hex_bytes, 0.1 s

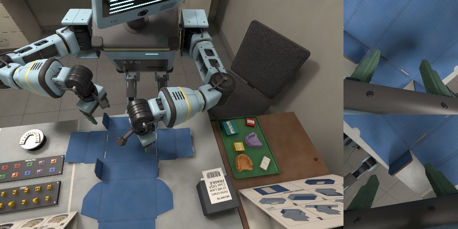R -275 686 436, 6 100 1, -41 3 -91, 81. L -88 696 313, -5 100 1, -53 -4 85, 70. Base. Camera 1607, 3 84 54, 100 -4 0

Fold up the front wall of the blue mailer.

7FC80A81E7E77DB66829788975684E8117D69A2393800800800
